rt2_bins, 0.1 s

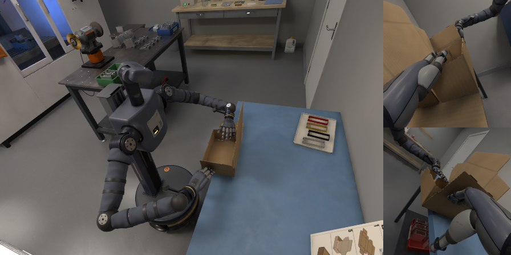R 447 -191 891, 14 53 -84, 20 81 54, 96, tips 16 -11 123, 21 105 125, 4 103 125, -13 108 122, -29 106 101. L 471 154 840, -4 -60 -80, -22 78 -58, 31, tips 56 -103 74, 27 -144 96, 4 -154 101, -17 -145 97, -40 -122 86. Base. Camera 691 -714 1783, -33 66 -67, 93 34 -12

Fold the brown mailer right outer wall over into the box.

0 129 129 130 128 128 128 18 128 138 129 128 118 130 128 120 128 128 121 128 128 124 131 128 128 128 128 128 128 173 127 127 129 128 128 128 128 128 128 128 128 128 128 128 128 128 128 128
